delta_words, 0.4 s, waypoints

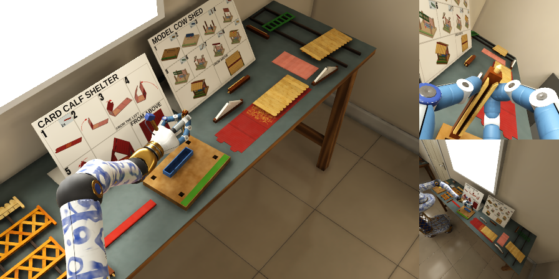R -73 1062 1028, 55 3 84, 84 1 -55, 7, tips 0 -17 146, 5 7 142, -5 7 142. Base. Camera 1207, 0 75 66, 100 0 0

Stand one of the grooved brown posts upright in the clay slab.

R down 6 cw 2 close 3t500522488i484486487m517487487
